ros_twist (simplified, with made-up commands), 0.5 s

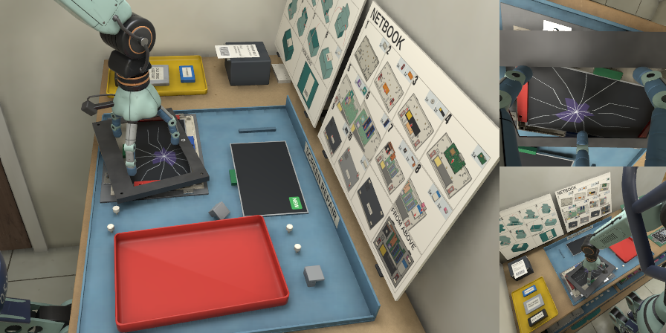R 332 164 50, 1 1 -100, 37 93 1, 132, tips 0 -76 147, 65 39 147, -61 35 149. Base. Camera 297 -645 662, 25 73 -64, 96 -28 6

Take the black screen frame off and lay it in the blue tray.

twist: {linear: {x: -0.001, y: 0.000, z: 0.026}, angular: {x: 0.00, y: 0.00, z: 0.00}}
gripper: {position: 0.142}
thumb: {thumb_x: 0.000, thumb_y: 0.002, thumb_z: 0.001}
index: {index_x: 0.004, index_y: 0.000, index_z: 0.000}
middle: {middle_x: -0.015, middle_y: 0.009, middle_z: -0.009}
cmd_vel: {linear: {x: 0.000, y: 0.000}, angular: {z: 0.000}}
